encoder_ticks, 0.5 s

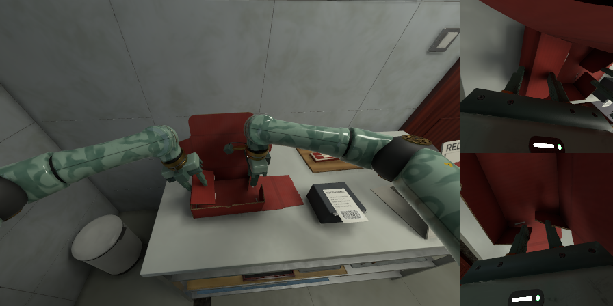R joints 91 27 -88 92 113 -105 4, 527 -113 883, 4 0 -100, 100 6 4, 34. L joints 87 34 -85 96 111 -85 89, 514 83 879, 2 -32 -95, 6 -95 32, 48. Torso joints 272. Base. Head -4 41. Camera 174 -5 1316, 75 -6 -66, -8 -100 0
3085,2361,1043,3090,3336,852,2095,34,3035,2430,1078,3141,3316,1080,3058,48,272,0,0,2048,1998,2517

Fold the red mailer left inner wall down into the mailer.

3064,2353,1038,3062,3344,857,2071,32,3105,2294,952,3063,3313,935,3208,30,271,0,0,2049,1998,2517
